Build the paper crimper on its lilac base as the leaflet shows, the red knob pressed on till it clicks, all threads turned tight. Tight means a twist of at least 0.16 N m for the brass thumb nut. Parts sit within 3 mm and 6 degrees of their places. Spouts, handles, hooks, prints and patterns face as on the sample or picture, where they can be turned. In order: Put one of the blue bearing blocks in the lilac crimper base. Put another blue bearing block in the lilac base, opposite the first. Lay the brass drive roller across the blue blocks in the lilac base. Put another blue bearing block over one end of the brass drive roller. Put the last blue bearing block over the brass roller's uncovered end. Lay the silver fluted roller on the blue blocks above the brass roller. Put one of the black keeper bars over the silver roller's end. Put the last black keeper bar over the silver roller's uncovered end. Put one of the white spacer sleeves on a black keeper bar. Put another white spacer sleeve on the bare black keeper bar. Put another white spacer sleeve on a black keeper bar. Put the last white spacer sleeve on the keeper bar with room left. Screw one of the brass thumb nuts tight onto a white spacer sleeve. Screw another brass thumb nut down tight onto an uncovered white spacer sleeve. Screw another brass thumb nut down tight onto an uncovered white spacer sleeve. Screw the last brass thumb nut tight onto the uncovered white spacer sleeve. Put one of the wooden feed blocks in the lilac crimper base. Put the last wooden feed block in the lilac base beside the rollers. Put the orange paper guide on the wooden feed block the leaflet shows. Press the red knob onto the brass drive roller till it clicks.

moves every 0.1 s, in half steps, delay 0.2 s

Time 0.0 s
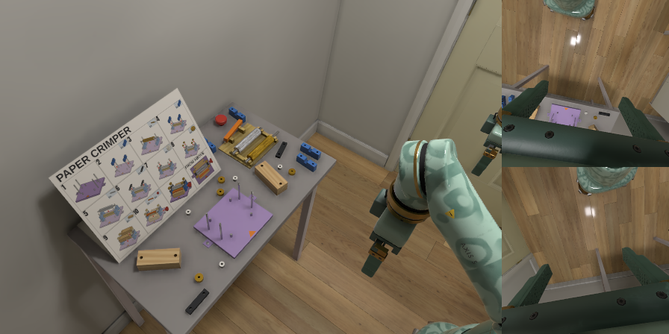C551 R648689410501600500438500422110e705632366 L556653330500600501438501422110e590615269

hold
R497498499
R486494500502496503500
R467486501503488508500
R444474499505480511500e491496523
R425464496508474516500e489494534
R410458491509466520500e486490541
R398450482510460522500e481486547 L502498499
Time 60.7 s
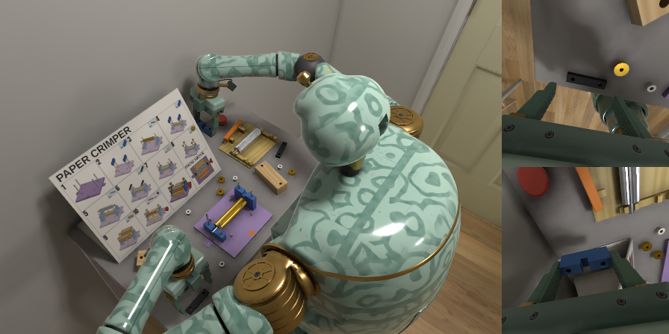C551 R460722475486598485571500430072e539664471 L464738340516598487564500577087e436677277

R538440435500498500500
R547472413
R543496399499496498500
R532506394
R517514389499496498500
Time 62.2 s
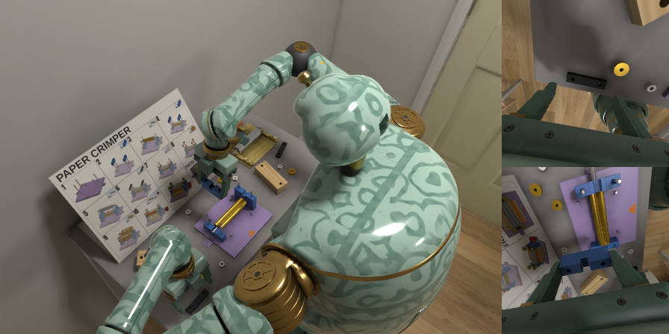C551 R471714400487598485576500435072e527650461 L464738340516598487564500577087e436677277

R500504447500498500500
R501502473
hold
hold
hold
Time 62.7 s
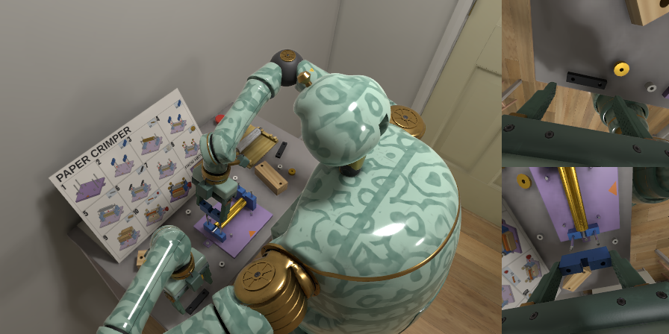C551 R471716388487598485577500436072e520650454 L464738340516598487564500577087e436677277

R503512501
R503524501499500498500
R501528502
R500524500
R502520499
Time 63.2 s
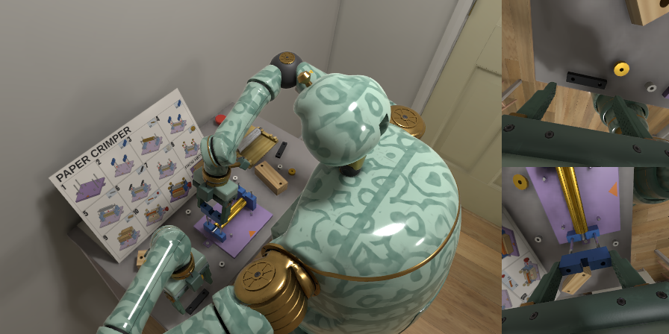C551 R471719388488598484577499436072e520652454 L464738340516598487564500577087e436677277

R502516499
R500514500
R500514500
hold
hold
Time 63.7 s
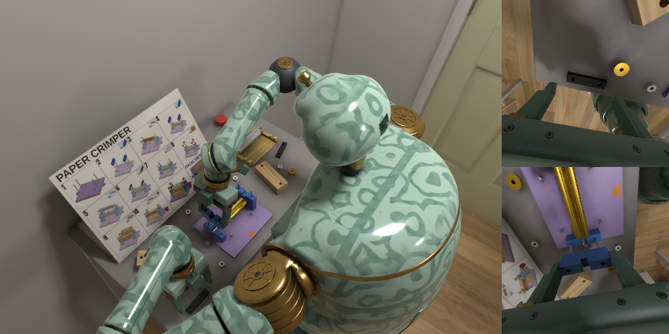C551 R471725388488598484577499436072e520656454 L464738340516598487564500577087e436677277

hold
R500512500
R500528500
R502540499
R502542499
R502534499
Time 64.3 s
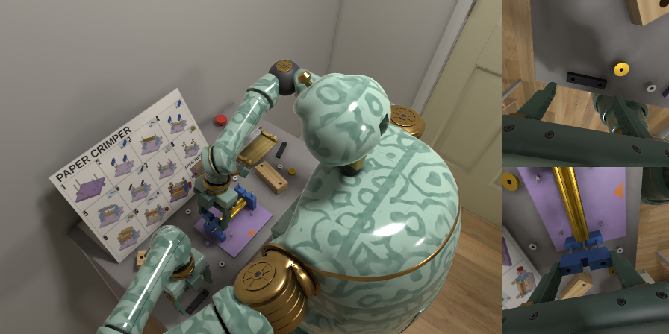C551 R471728388488598484577499436072e520658454 L464738340516598487564500577087e436677277

R500522500
R501512502
hold
hold
R502500499500500500500
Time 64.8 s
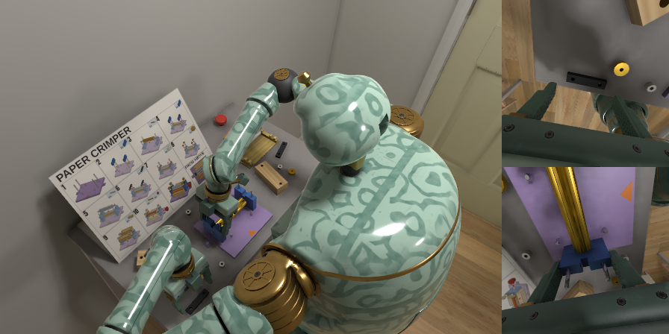C551 R471735388488598484577499436072e519664453 L464738340516598487564500577087e436677277

hold
R502500499500500500510
hold
hold
hold
R500494500
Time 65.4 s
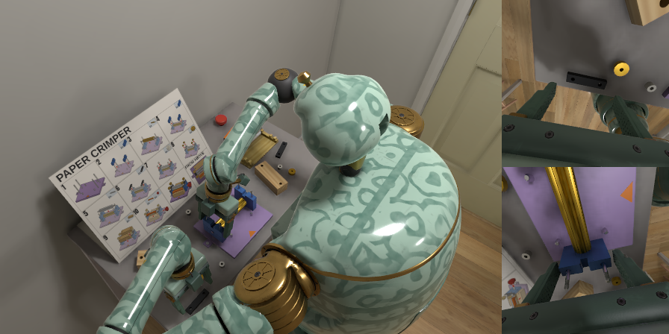C551 R471736388487598484577500436082e520664453 L464738340516598487564500577087e436677277

R500474500
R502448503
R506428523
R513420547502500499500
R521438578505500497500
R528466599506500494460
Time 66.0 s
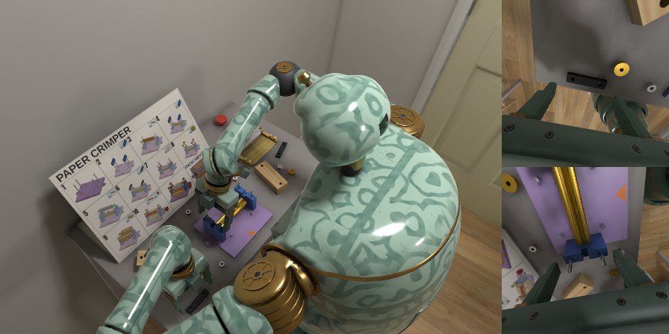C551 R472724391487598484577500436082e523654458 L464738339516598487564500577087e436677277

R530490612506500494500
R530504615506498494500
R531516614507498496500
R532526611508500494500
R531532610508500494500
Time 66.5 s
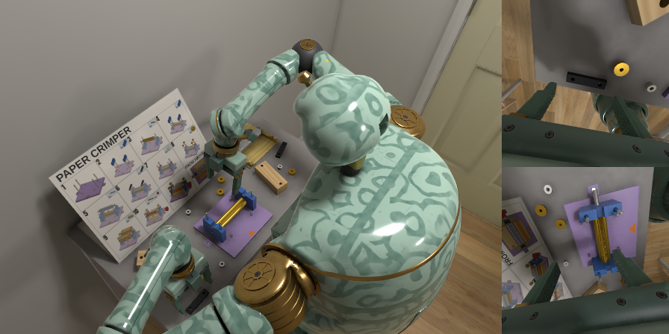C551 R479719417491599488577499437082e540652471 L464738340516598487564500577087e436677277

R529534611507500496500
R529534611507500496500
R531532610507500496500
R530532608507500496500
R530532608507500496500
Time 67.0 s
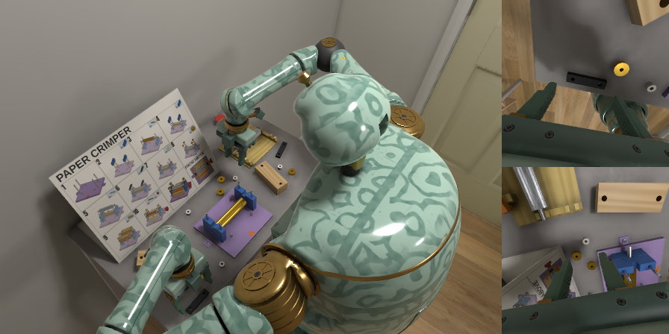C551 R486726443495600493577500437042e553656478 L464738340516598487564500577087e436677277

R529532606507500496500
R526528599507500496500
R521522578505500497500
R514514553505500497500
R506506527
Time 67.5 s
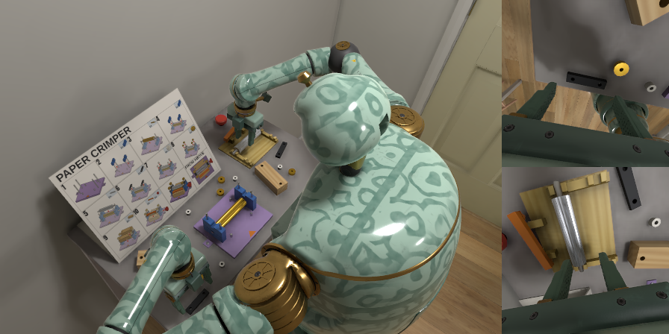C551 R494735471499600498578499437042e564662481 L464738340516598487564500577087e436677277

hold
hold
hold
hold
R501518497
R501538497500502500500
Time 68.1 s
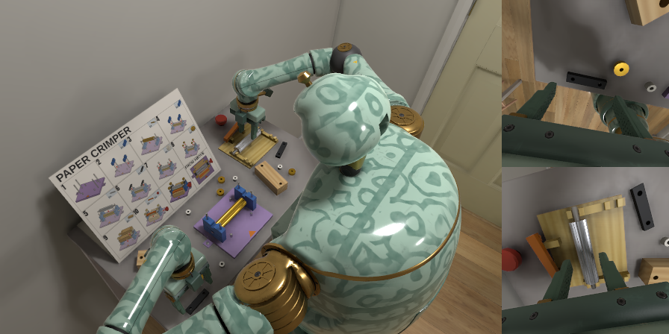C551 R495737479501600500578499437042e565663481 L464738340516598487564500577087e436677277

R502546499
R502538499
R502522499
hold
hold
